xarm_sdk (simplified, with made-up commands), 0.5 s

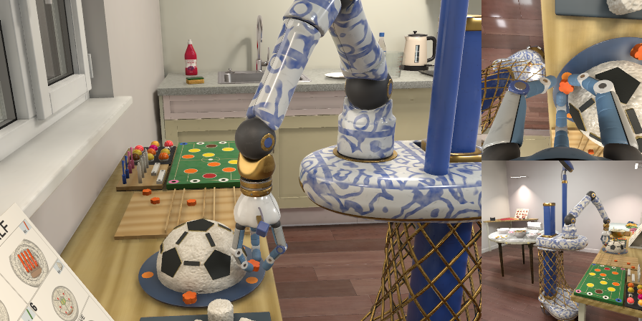R 357 328 55, -1 -1 -100, 89 -45 0, 24, tips 0 -18 146, 18 10 146, -19 10 146. Base. Camera 405 1156 536, -2 -95 -31, -100 3 -2
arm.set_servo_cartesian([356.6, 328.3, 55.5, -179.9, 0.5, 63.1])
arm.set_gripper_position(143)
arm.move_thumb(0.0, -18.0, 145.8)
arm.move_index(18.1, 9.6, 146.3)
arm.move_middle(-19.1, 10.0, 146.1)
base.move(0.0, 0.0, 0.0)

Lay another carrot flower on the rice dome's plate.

arm.set_servo_cartesian([360.4, 327.2, 37.6, -179.9, 0.0, 62.9])
arm.set_gripper_position(55)
arm.move_index(14.7, 9.0, 145.2)
arm.move_middle(-15.5, 9.3, 145.0)
